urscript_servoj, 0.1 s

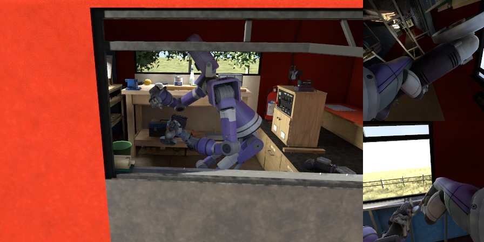R joints 74 38 -28 110 107 -67 1, 449 -24 940, -40 63 -67, 58 74 35, 0, tips 21 44 80, 18 47 124, 6 43 74, -10 40 66. L joints 25 18 -49 105 39 65 142, 375 66 880, 17 15 97, -95 27 12, 0, tips 19 -41 117, 23 -68 122, 4 -31 96, -8 -31 95. Torso joints 298. Base. Camera 549 1499 1293, -15 -95 -28, -99 15 1
servoj([1.2960, 0.6698, -0.4927, 1.9215, 1.8590, -1.1766, 0.0258]) # right
rq_move(255) # right
set_thumb([0.021, 0.044, 0.080]) # right
set_index([0.018, 0.047, 0.124]) # right
set_middle([0.006, 0.043, 0.074]) # right
set_ring([-0.010, 0.040, 0.066]) # right
servoj([0.4374, 0.3210, -0.8521, 1.8293, 0.6870, 1.1389, 2.4780]) # left
rq_move(255) # left
set_thumb([0.019, -0.041, 0.117]) # left
set_index([0.023, -0.068, 0.122]) # left
set_middle([0.004, -0.031, 0.096]) # left
set_ring([-0.008, -0.031, 0.095]) # left
set_torso([0.298])
set_base([0.000, 0.000, 0.0000])

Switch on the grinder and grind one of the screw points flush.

servoj([1.3768, 0.6051, -0.6457, 1.8264, 1.8035, -1.3154, 0.0243]) # right
set_index([0.018, 0.048, 0.124]) # right
servoj([0.4320, 0.3285, -0.9076, 1.8913, 0.7206, 1.0699, 2.5295]) # left
set_thumb([0.020, -0.063, 0.107]) # left
set_index([0.023, -0.063, 0.122]) # left
set_middle([0.003, -0.026, 0.091]) # left
set_ring([-0.006, -0.026, 0.091]) # left
set_base([0.000, 0.000, -0.0001])
